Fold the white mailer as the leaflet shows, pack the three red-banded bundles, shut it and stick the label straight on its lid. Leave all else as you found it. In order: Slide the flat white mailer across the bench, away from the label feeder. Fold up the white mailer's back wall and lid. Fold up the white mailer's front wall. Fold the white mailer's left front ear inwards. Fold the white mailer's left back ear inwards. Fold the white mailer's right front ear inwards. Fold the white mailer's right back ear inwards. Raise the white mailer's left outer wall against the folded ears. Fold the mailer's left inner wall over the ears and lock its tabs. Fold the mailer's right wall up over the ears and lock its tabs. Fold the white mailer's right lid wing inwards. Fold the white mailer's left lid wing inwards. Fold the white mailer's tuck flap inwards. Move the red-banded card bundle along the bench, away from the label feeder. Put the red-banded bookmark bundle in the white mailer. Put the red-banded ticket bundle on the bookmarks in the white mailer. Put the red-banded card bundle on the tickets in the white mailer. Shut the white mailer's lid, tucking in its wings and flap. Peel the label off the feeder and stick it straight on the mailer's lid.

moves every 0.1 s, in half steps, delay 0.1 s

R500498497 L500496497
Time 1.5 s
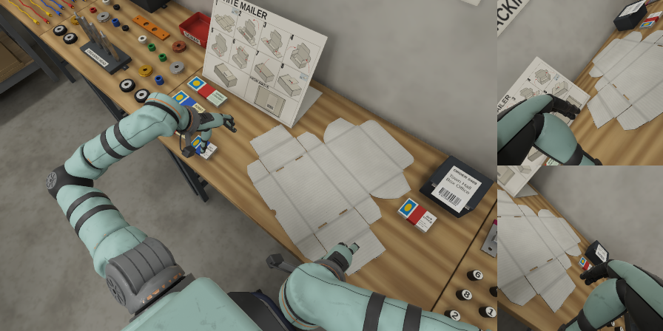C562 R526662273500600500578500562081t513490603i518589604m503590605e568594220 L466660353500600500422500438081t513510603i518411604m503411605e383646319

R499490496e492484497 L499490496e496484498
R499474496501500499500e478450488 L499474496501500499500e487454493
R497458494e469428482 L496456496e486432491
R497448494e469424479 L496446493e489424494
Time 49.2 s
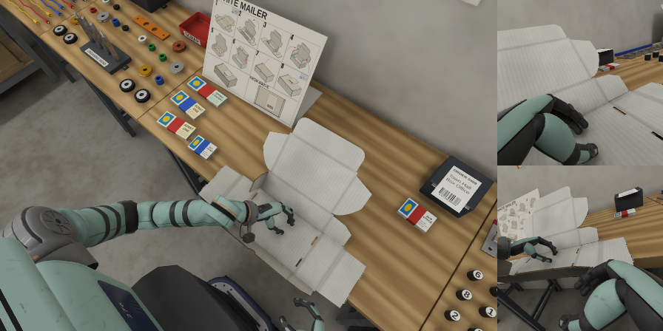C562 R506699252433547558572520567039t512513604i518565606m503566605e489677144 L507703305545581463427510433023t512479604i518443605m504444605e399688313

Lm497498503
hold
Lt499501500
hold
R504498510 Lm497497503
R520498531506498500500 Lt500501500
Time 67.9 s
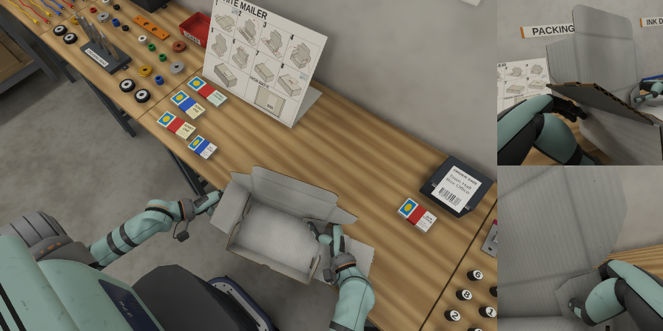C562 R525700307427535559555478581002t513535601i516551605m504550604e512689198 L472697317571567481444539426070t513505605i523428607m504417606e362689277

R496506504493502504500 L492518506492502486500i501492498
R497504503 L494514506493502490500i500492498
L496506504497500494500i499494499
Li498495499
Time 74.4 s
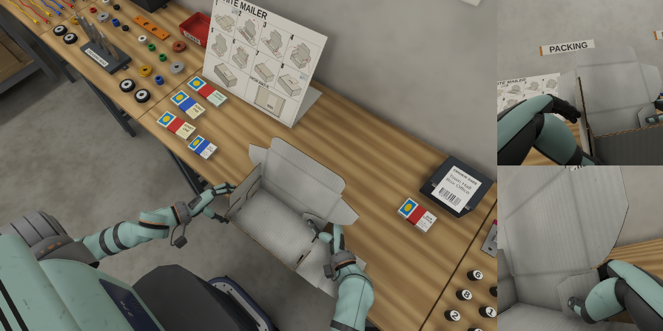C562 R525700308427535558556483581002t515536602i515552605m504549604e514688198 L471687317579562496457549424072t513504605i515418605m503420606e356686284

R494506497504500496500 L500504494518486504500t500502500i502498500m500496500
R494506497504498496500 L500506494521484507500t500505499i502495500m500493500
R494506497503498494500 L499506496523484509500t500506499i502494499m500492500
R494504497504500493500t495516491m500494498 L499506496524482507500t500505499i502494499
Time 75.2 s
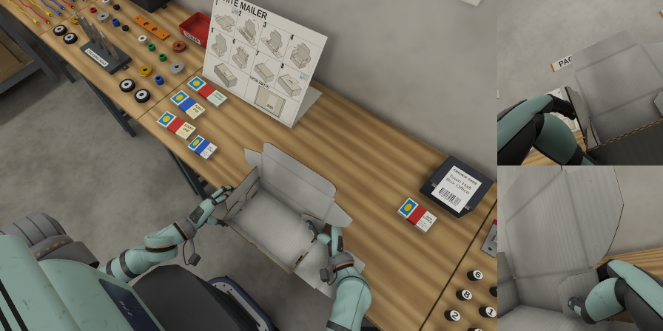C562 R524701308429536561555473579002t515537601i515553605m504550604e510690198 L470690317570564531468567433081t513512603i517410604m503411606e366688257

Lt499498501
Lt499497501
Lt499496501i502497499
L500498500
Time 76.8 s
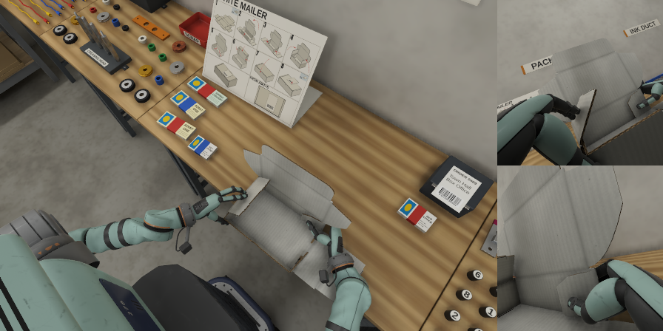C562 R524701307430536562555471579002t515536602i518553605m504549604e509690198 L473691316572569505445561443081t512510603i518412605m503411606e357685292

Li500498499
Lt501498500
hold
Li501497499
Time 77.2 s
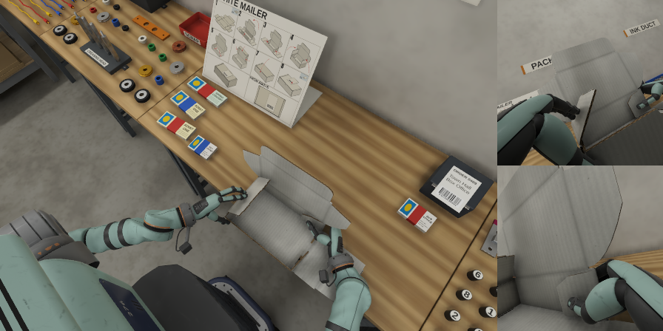C562 R524701307430536562555471579002t515536602i518553605m504549604e509690198 L473691316572570505445561443081t513507603i517412605m503411606e357685292

hold
hold
L508498500490508504500t499494502i501505501m500505499
L516498501480516511500i500506502
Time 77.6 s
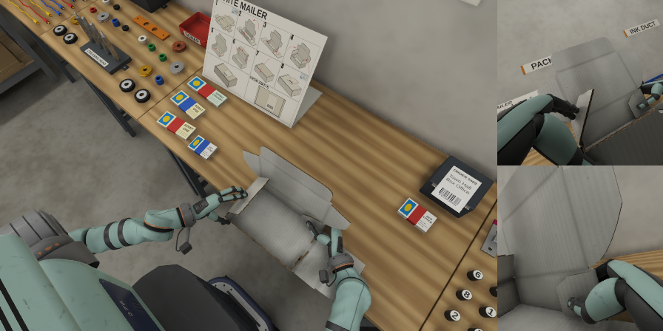C562 R524701307430536562555471579002t515536602i518553605m504549604e509690198 L473691316572570505445561443081t514508603i517409603m503411606e357685292

L516498504479518516500t499495502m500504500
L511498506479514516500t500493501i500501500m500500501
L510498504480508517500t501488502i500502501m500502501e518472572
L510502501486504517500t501482501i500505501m500505501
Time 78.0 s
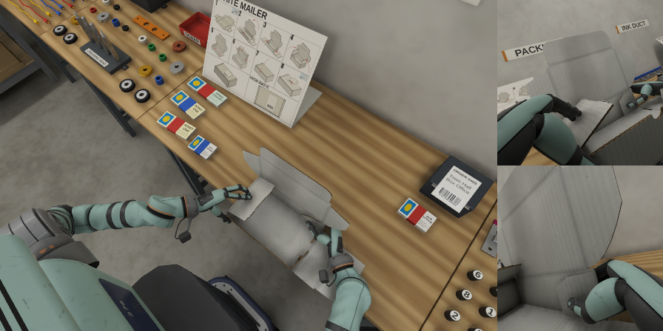C562 R524701307430536562555471579002t515536602i518552605m504549605e509690198 L476690316565575487434547441079t512506604i517417606m503414605e359679310

L507506499491500517500t501480501i500507502m500507501
Rt494518490 L507508496497496517500t501484501m500506501
L508508497500492514500t501490500i500502500
L508510497497490511500t501494500i500498499m499505500
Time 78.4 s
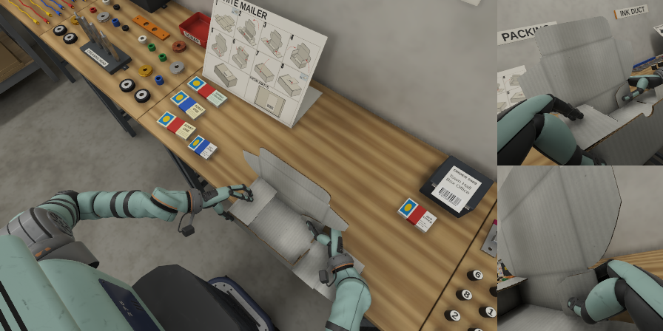C562 R524701307430536562555471579002t515536602i518552605m504549605e509690198 L476691316555581482429535439066t512497605i517423608m504414605e363677317

L508508497t500496500i500494499m499504500
L506504497500496503500t500498500i500493498m499503500
Lt500499500i500493498
Lt501500500i500494499m499501501
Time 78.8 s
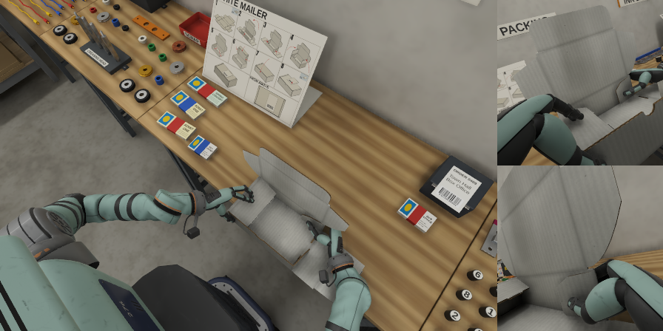C562 R524701307430536562555471579002t515536602i518553605m504549605e509690198 L477692316552584484430531435067t512498605i517422607m505415605e366680316

R497502500 L503504500499500501500t500501500
Lt500501500i500495499m499500501e506522466
Lt500501500i500497499e510542425
Le517548407
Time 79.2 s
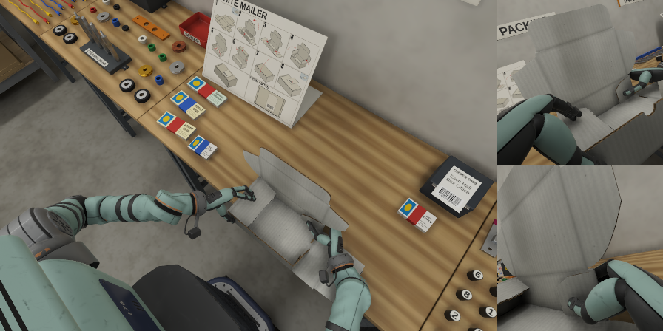C562 R524701307430536562555471579002t515536602i518552605m504549605e509690198 L478693316552584484430531435072t513500605i517417606m505415605e367682313

Lt500499500e526546401
L500502500t500496501i500499500m499502500e533540397
Lt500495501i501500500e543534395
Le548524398
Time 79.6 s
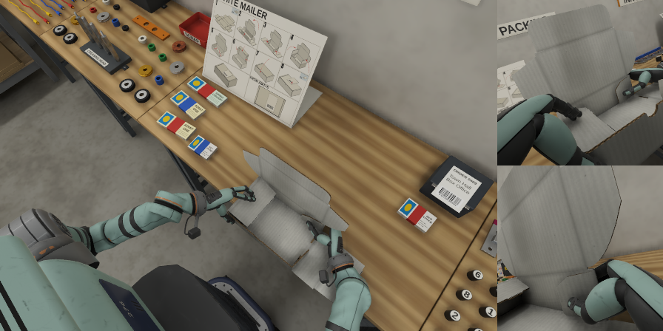C562 R524701307430536562555471579002t515536602i518552605m504549605e509690198 L478693316552584484430531436074t513502604i517417606m505414605e372691293

Lt500493500i500502500m499503500e535514434
hold
hold
Lt500496501i500499500
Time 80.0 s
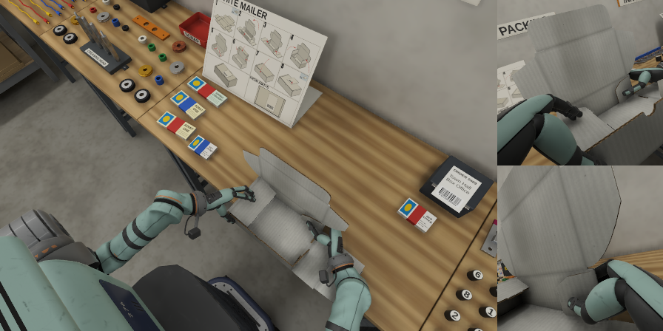C562 R524701307430535562555471579002t515536602i518552605m504549605e509690198 L478693316552584484430531436071t513499605i518419606m505414605e378694280

Lt500498501i500498500
Rt497514493i498485494m500496498
Rt498506497i499494498m500498499 L496502504499506501500t500501500i500498499m499502500
Rt500499500i501500500m500501500 L492502506499512504500t500506500i500496499m499499501
Ri501501500m500501500 L490502504497508506500t500510498i500494498m498497500
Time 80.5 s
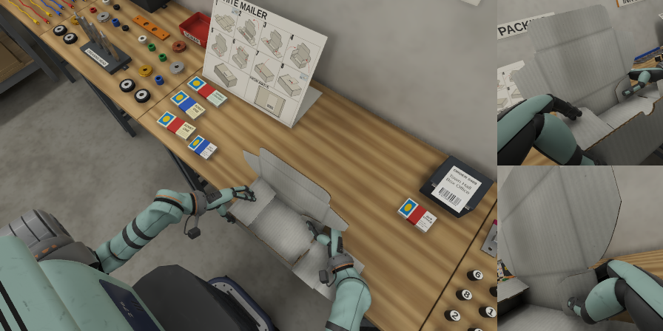C562 R524701307430535562555471579003t515536602i517553605m504550605e509690198 L477693316551584483429531437072t513500605i518417606m505414605e377694281

R499500499t499498500i501501500m500502500 L493500501t500509498
R508496489492506508500t499498500i500502500m500502500 L494500497497500503500m498498500
R523492475483514517500t499493501i500504500m500505500 Lm497499501
R527490467480518520500t498484501i500510499m500510500e517492458
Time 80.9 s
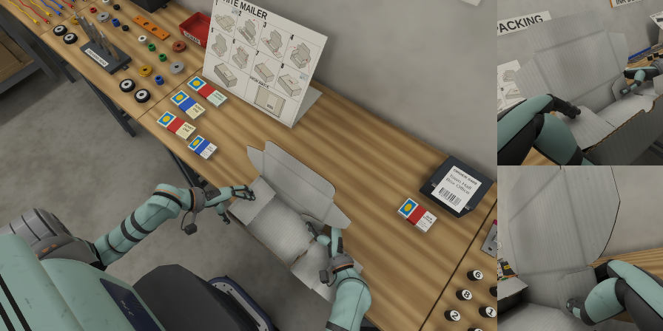C562 R525701307430535562557475578008t515533602i518556606m504552605e510690197 L476693316549585480425528440081t513509603i518413605m505409604e376693285

R527490467482520521500t498475501i500514499m500514500 Lt500501500
R528490469482520521500t498476502i500517500m500518501 L497502500m498502501
R528490469482520521500t499482501i500513500m500516500 Lm498503501
R518480462489516523500i499507500
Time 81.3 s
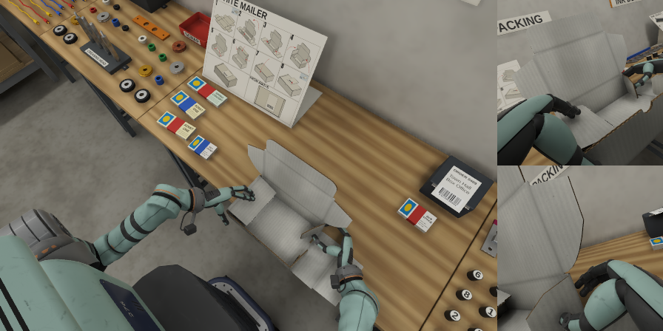C562 R532700300434534567570496571044t513511604i518570605m504566605e514688187 L476693316548585480425528440081t513511603i518413605m504408605e376693285

R510470453499510521500m500505500 Lm498504500
R493464456513500516500t500499500
R475462463525492509500 Lm497504500
R466462469533488504500
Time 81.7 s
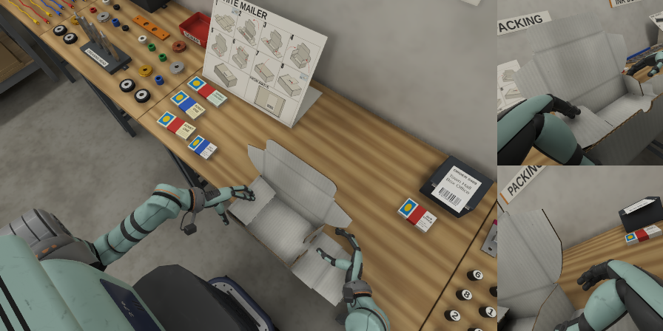C562 R534694291434525571575508566062t513502604i517576605m504577605e515686178 L476693316548585480425528440081t513511603i518413605m504408605e376693285

R463462477533486501500 Lm498505501
R455472500525490500500
R448486524514494500500 Lm498506501
R459502527 L494502506503508506500
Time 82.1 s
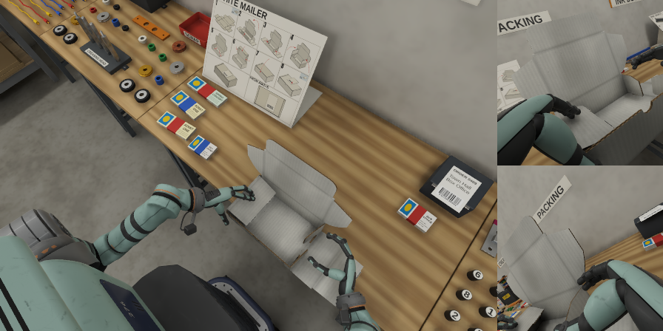C562 R526687287428509569569494572061t513502604i517576605m504577605e506689176 L476693316548585480425528440081t513511603i518413605m503409605e376693285

R475514520 L493502510507520510500
R487518510501500501500 L492502511510528510500m498506501
R496520504 L492502511513530510500m498506502
R493516504 L493502513514526508500m499506502
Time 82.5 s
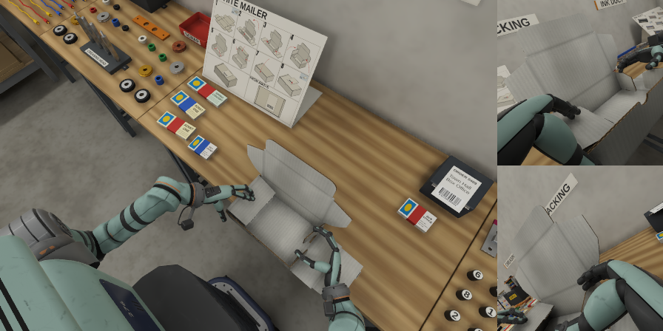C562 R520689291427507568568492573061t513502604i517576605m504577605e502692180 L475693317542588478417528452081t513511603i518413605m503410605e374691295

R489512508 L496502510513520507500
R492510508 L499502507510516507500e501490527
Rt495499500 L499504507510516507500
L500504506511516506500
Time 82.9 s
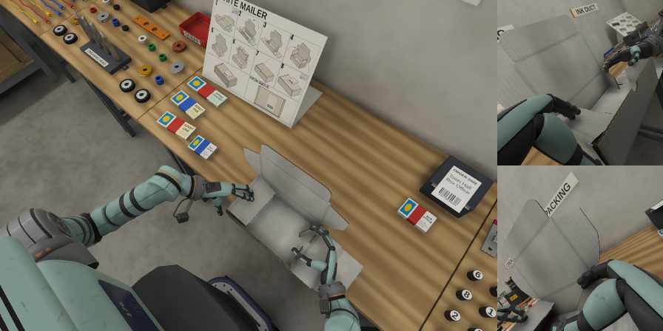C562 R518691293427506569568491573061t517503605i517576605m507577606e500692182 L474693319534592481409528470081t513511603i518412605m503410606e372688305

Rt494499499m496499499 L500504506513516507500
Rt493499499m495499499 L503504506513516507500
Rt492498499m495498499 L503504506511516506500m500505500
Rt492498499 L501504504507510504500m500504500
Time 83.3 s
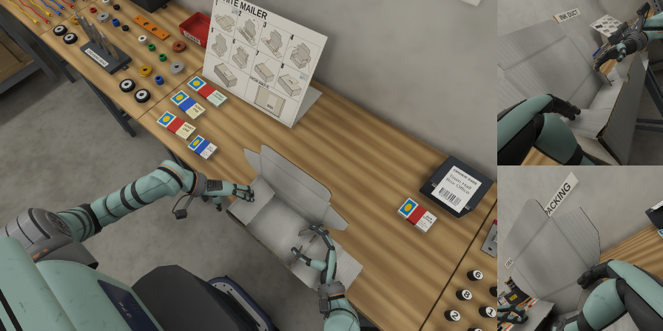C562 R518691293428506569568491573061t516503605i517576605m507577605e500692182 L473693321529595487405527484081t513511603i518412605m502412606e373685311

Rt491498499m494499500 L501504501
L503504500500500503500
Rt490498499 Lm500503501
Rm494499500 Lm500502501
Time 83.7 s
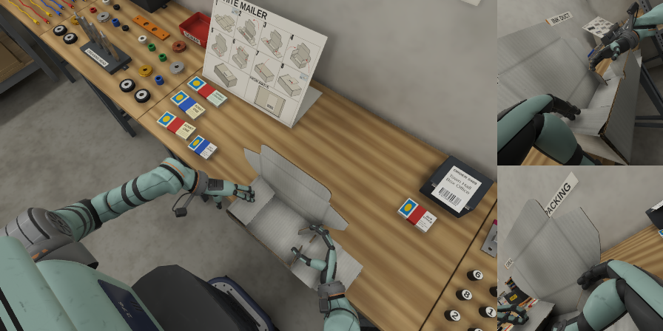C562 R518690293428506569568491573061t515503604i517576605m505576605e500692182 L474693321527596489404526490081t513511603i518412605m503412605e373684313

Rt490498499m493499500 L501504501504504501500t500496501i500504500m501506500
L506506506514514500500t500495502i500505501m500505500
Rt490498499 L511508508523522497500i500504500
L513508510525526494500t500493500i500500499m500499500
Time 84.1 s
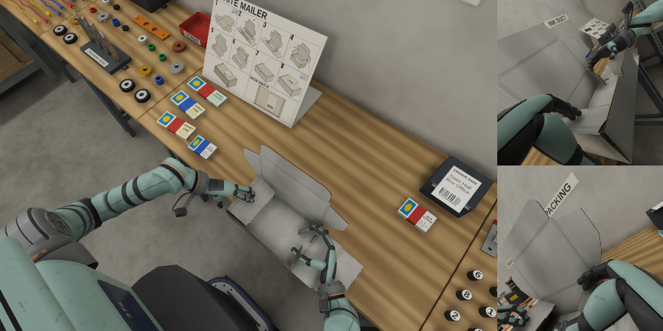C562 R518690293427506569568491573061t514502604i517576605m504576605e500692182 L474694322527596493404527496080t513508604i517418606m503413605e373683314

Rt490498499m494499500 L513508510525526494500t500495500i500495498e504496510
L511508508527526493500t500496500i500493498m500498500e503498506
R501512499 L511508508525526489500t500496500
Rm494500500 L511506508523526486500t500495500
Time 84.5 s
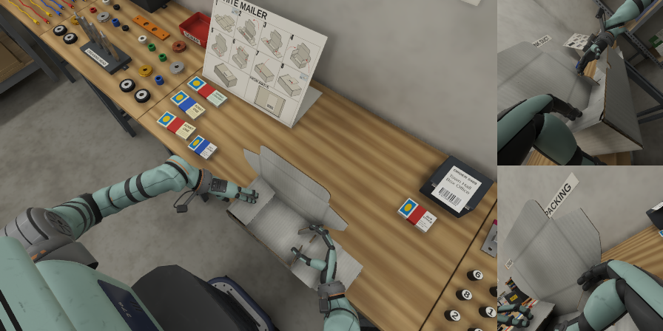C562 R518690293428506569568491573060t512503605i517576605m504576605e500692182 L476695324532594506407530520074t513502605i517417606m503413605e373682317

Rt491496499 L513506507521524484500
L513504507520524483500t500496500
Rm493500500 L514504506516524482500t500496500
Rt492495498 L514504503514524480500t499495500
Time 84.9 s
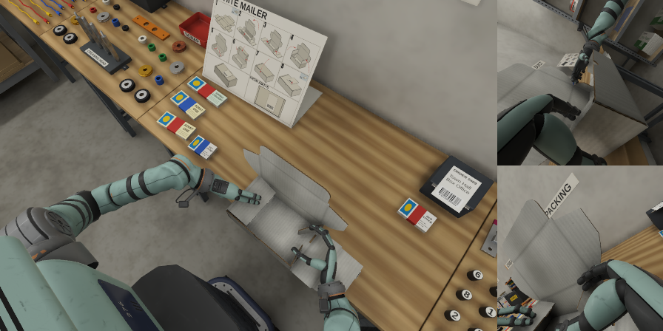C562 R518690293428506569568491573060t512503605i517576605m504576605e500692182 L479696326545588514417536543071t513497605i517414605m503413605e372680319

Rt497497499i500498500m497499500 L513502504511522480500t499495500
Rt500503500i500495501m499498500 L513502504506518480500t500495500
Rt501506500i500493500m500497499 L511502500500512483500t500495500
Rt499504500i500496500 L510502499494506486500t500495500
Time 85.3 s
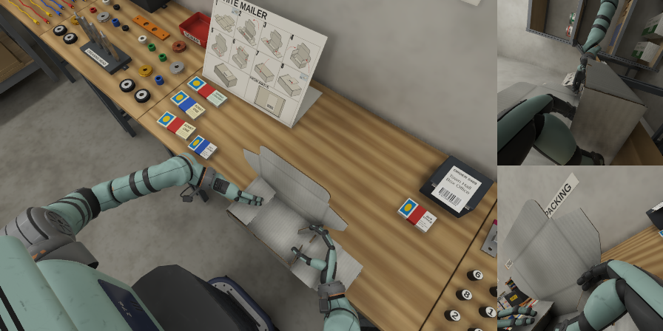C562 R518690293428506569568491573058t513504605i517575605m505576606e500692182 L482697327560579511432544558065t513491605i517414605m503413605e372680320

Rt498500500i501500500m498498500 L508502497t500495500
Rt498497500i500503500m497500500 L506502497503500503500t500497499i500501500m500502500
Rt498496500 L504502499510500513500t501492499i500503501m500503501
Rt498495500i500502500 L504502499511502517500
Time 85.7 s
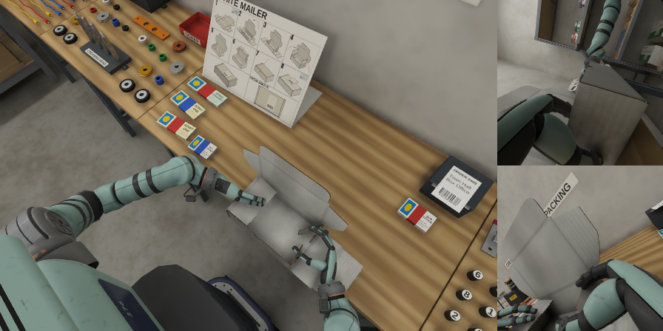C562 R518691293428506569568491573054t515507605i518572606m507575605e500692182 L484697326565576509436548559063t512489605i517414605m503413605e373681319

Ri500502500 L504502499513502518500m500502501
Rt498496499 L504504499516502521500i501502501m500502500e517490523
Rt498499499i500500499 L501508499518502524500t500494500
Rt498504500i500497500m497497500 L501508499520500525500i501503501
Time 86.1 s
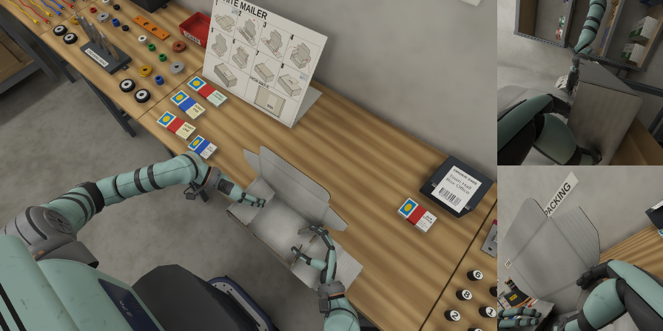C562 R518691293428506569568491573058t515504605i518574606m507576605e500692182 L484698327554583516431533564058t513486604i517416606m503416606e375678324

Rt497503500m497498500 L500508500520500525500m500501500
Rt497500500i500499500 L500506500518500524500i500504501m500502500
Rt497497500i500501500m497499500 L500506500517500523500
Rt497496500i500502500 L500506503517500525500
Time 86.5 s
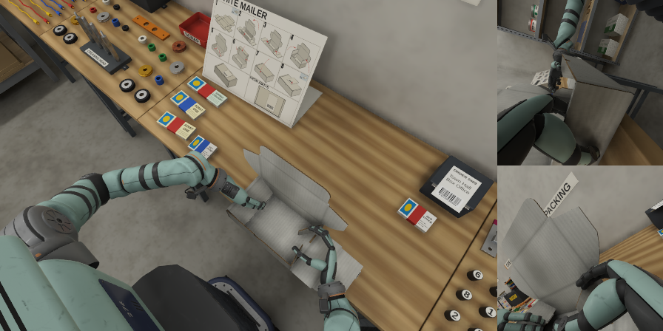C562 R518691293428506569568491573054t516507605i518571605m507575605e500692182 L483700327539588528427511568053t513483604i517417606m503418606e380675329

Ri500502500m497500500 L499504504518500527500t500496499i500504500m500501500
Rt497497499i500502500 L497504503523500528500t500495499i500505501m500502500e540488520
Rt497497499 L497504503520500523500t500494499i500505501
L500502503510500504500t501494499i500506500m500503500
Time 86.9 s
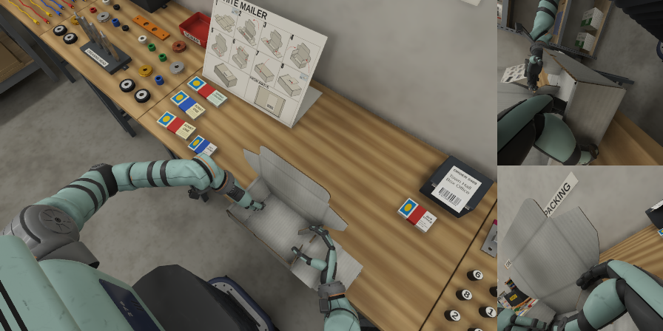C562 R518691293427506569568491573057t515504605i518573605m507575605e500692182 L482702328521589541428486567047t513479604i517419606m503419606e387672334

L501506504501500493500t501494499i501508501m500504500
Ri500501500 L500506506497500492500t501494498i501509500
Rt497497500 L500504506496500493500t501492498i501509500m500505499
L501504504493500493500t500492498i500509500
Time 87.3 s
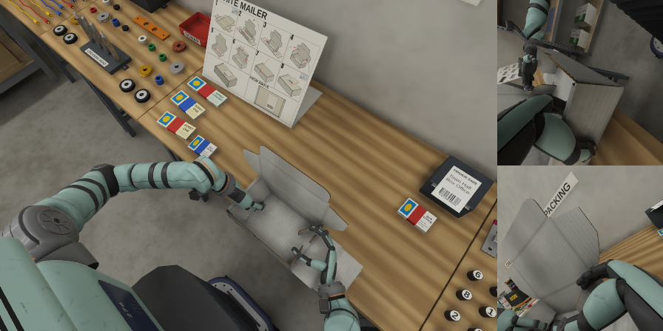C562 R518691293427506569568492573058t516504605i518574605m507575605e500692182 L482702328522587543428485567042t513475603i517421606m503421606e387673333

Rt497497500 L500502503492500492500t500491498i500510501m500505500
L500500503492500492500t501488497i500511500m500505500
Rt497501500i500499500 L499498501493500493500t501487496i500511500
Rt497504500i500497500m497498500 L500498500t501486496i499511500m500504500
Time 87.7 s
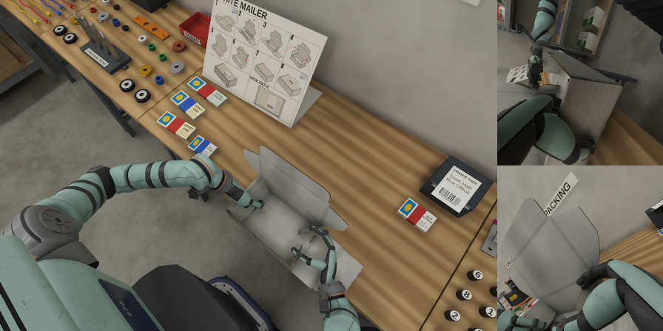C562 R518691293427506569568492573060t516503605i518575605m507575605e500692182 L482703329527588538427493568036t513473603i518424606m503426605e384673332

Rt497505500i500496500 Lt501485495i500509499m500505499
Rt497503500i500498500 Lt502484494i500509499m500505499
Rt497500500 Lt502481493i500509498m500506499
Rt497498500i500502500m497499500 Lt503480492i500510498m500505499
